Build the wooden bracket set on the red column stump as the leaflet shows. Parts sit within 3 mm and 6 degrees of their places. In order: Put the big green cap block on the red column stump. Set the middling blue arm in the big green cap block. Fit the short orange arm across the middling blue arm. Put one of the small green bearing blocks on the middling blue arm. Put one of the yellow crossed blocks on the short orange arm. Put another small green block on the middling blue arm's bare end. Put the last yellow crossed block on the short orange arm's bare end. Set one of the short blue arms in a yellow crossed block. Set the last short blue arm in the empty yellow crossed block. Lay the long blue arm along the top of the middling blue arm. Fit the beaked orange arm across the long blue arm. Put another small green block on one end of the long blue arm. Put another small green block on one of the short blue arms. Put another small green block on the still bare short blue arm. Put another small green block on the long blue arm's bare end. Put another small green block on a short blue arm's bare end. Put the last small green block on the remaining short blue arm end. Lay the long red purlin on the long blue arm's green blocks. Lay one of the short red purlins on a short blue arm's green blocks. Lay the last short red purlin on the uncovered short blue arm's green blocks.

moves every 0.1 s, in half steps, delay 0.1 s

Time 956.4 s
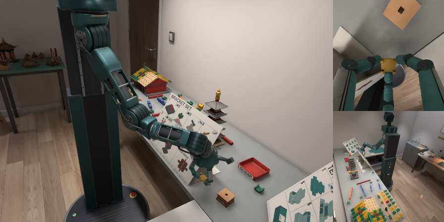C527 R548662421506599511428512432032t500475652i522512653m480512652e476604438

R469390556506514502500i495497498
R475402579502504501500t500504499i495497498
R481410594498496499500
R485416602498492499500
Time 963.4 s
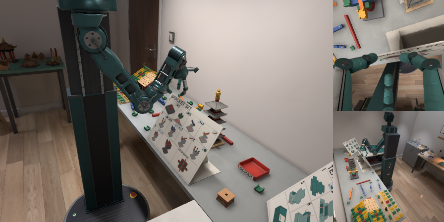C527 R519607517499597522465521409051t500466652i529517652m471517652e478607480

R437552399504542517500
R440558401501540518500
R440562401498538519500
R442562401497536518500
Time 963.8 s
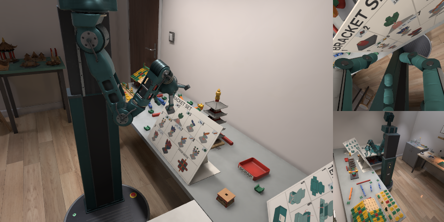C527 R507616498497597526439519423051t500466652i529517652m471517652e459617467

R442560401497536518500
R441560399497538516500
R440558401496540515500
R436554401494544515500
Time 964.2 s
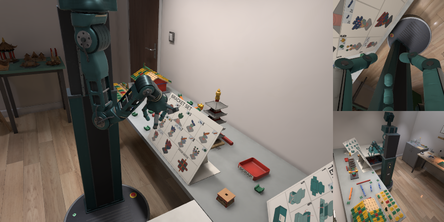C527 R492631473492596527416508446051t500466652i529517652m471517652e438621464

R434550400490546513500
R430546400489548511500
R425542401489550511500
R422540402487550510500
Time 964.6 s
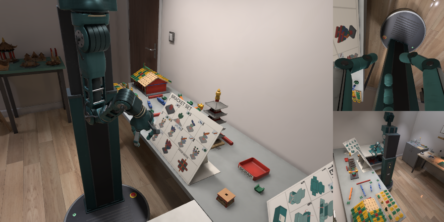C527 R479640454492596525404499473051t500466652i529517652m471517652e426621472

R419538404488550508500
R416536407487548505500
R410534409486548503500
R405536416481552498500
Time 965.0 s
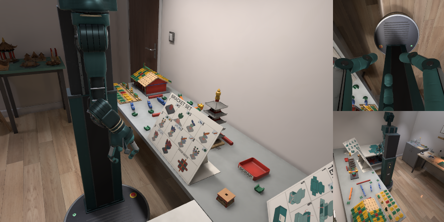C527 R460649431497598519401494515051t500466652i529517652m471517652e428620480

R401538421476554496500
R404538430473556493500
R409536437472556490500
R426530453475546492500
